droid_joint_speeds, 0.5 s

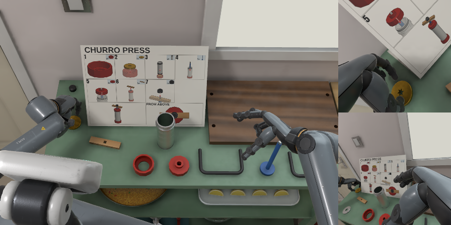R joints 4 67 -2 116 111 -57 15, 500 -222 319, -26 72 -64, 94 34 0, 96, tips 17 -13 122, 29 106 123, 6 107 125, -13 40 67. L joints 4 44 -25 91 23 -44 33, 558 362 36, -1 0 -100, -100 -5 1, 21, tips 17 -20 119, 26 -72 119, 6 -44 72, -13 -40 64. Torso joints 780. Base. Camera -59 -193 1223, 52 17 -84, 31 -95 0

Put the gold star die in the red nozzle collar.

[0.00, 0.00, 0.00, 0.00, 0.00, 0.00, 0.00, 0.00, 0.000, 0.000, 0.000, 0.000, 0.000, 0.000, 0.000, 0.000, 0.000, 0.000, 0.000, 0.000, 0.00, 0.00, 0.00, 0.00, 0.00, 0.00, 0.00, 0.64, 0.000, 0.007, 0.005, 0.001, -0.005, 0.002, 0.000, 0.000, 0.003, 0.000, 0.000, 0.003, 0.000, 0.000, 0.000, 0.000]
